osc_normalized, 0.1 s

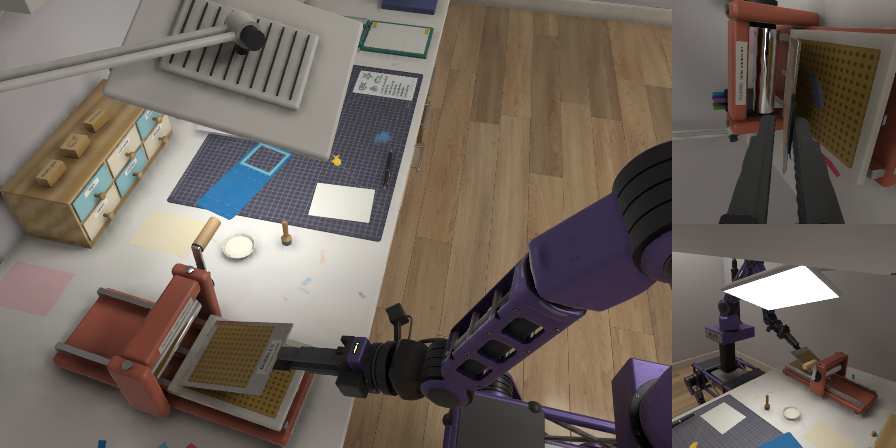R 581 38 150, 90 -9 -42, -42 4 -91, 14. Camera 418 410 891, 16 -65 -74, -97 -24 0

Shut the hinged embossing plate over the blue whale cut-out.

[-0.033, 0.004, -0.078, -0.001, -0.042, 0.001, 0.66]
